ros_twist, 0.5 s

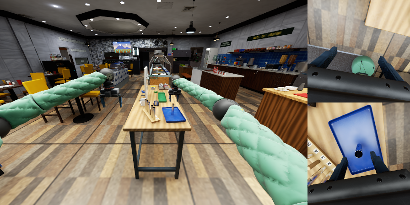R 1104 -199 169, 11 0 -99, 0 -100 0, 60. L 810 288 256, 0 0 -100, 0 -100 0, 110. Camera 157 -13 567, 91 1 -41, 1 -100 -1

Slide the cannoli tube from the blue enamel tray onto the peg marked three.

right_twist: {linear: {x: 0.004, y: 0.003, z: -0.005}, angular: {x: 0.00, y: 0.00, z: 0.00}}
right_gripper: {position: 0.060}
left_twist: {linear: {x: 0.000, y: 0.001, z: 0.000}, angular: {x: 0.00, y: 0.00, z: 0.00}}
left_gripper: {position: 0.110}
